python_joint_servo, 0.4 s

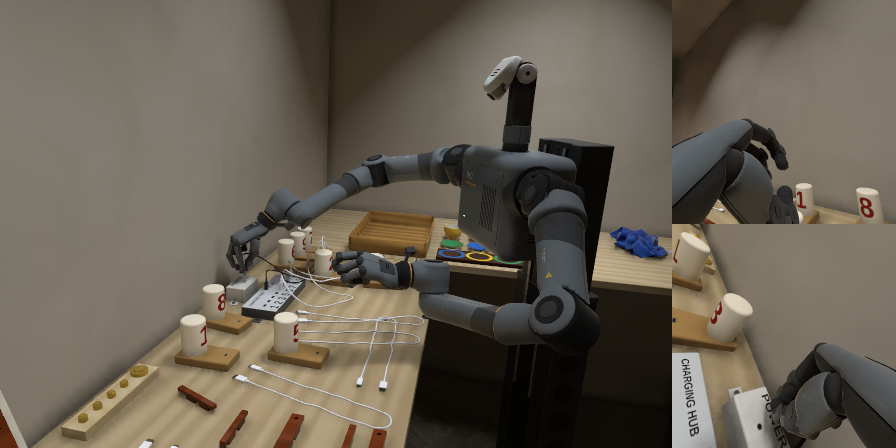R joints 59 62 -72 88 49 -38 42, 722 -249 96, 13 -3 -99, 96 24 12, 0, tips 16 39 123, 24 48 124, 6 58 125, -14 43 56. L joints 20 58 -68 126 -58 -71 138, 502 83 185, 80 -37 -47, -59 -42 -69, 8, tips 17 -29 108, 25 -64 109, 6 -44 75, -13 -40 67. Torso joints 695. Base. Camera 698 1164 607, -17 -95 -26, -99 17 3
right.servo_j([1.022, 1.075, -1.253, 1.528, 0.863, -0.657, 0.739])
right.gripper.move(0.000)
right.move_thumb(0.016, 0.039, 0.123)
right.move_index(0.024, 0.048, 0.124)
right.move_middle(0.006, 0.058, 0.125)
right.move_ring(-0.014, 0.043, 0.056)
left.servo_j([0.355, 1.004, -1.182, 2.203, -1.015, -1.235, 2.400])
left.gripper.move(0.008)
left.move_thumb(0.017, -0.029, 0.108)
left.move_index(0.025, -0.064, 0.109)
left.move_middle(0.006, -0.044, 0.075)
left.move_ring(-0.013, -0.040, 0.067)
torso.move(0.695)
base.move(0.000, 0.000, 0.000)

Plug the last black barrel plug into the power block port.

right.servo_j([1.004, 1.081, -1.250, 1.546, 0.833, -0.654, 0.763])
right.move_thumb(0.019, 0.061, 0.114)
right.move_index(0.023, 0.038, 0.119)
right.move_middle(0.006, 0.045, 0.119)
right.move_ring(-0.013, 0.043, 0.056)
left.gripper.move(0.009)
left.move_thumb(0.017, -0.028, 0.108)
left.move_index(0.026, -0.063, 0.109)
left.move_ring(-0.013, -0.040, 0.066)
